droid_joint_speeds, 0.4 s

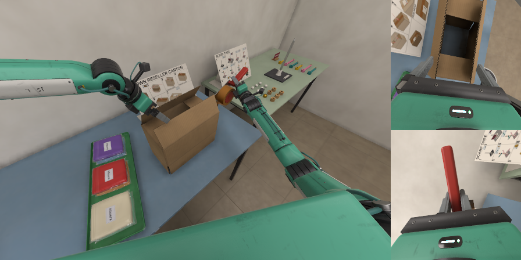R joints 32 32 -20 74 16 4 85, 841 -388 261, 97 15 20, 24 -40 -88, 22. L joints 113 36 -111 113 -84 48 17, 568 44 329, 25 -43 -87, -86 -51 1, 110. Torso joints 670. Base. Head -11 49. Camera 133 -17 698, 64 -13 -75, -20 -98 0

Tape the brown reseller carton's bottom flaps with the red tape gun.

[-0.13, -0.13, 0.11, 0.09, -0.06, -0.01, -0.10, 1.00, -0.16, -0.04, -0.15, 0.01, -0.28, -0.19, 0.13, 0.41, -0.002, 0.000, 0.000, 0.000, 0.00, 0.00]
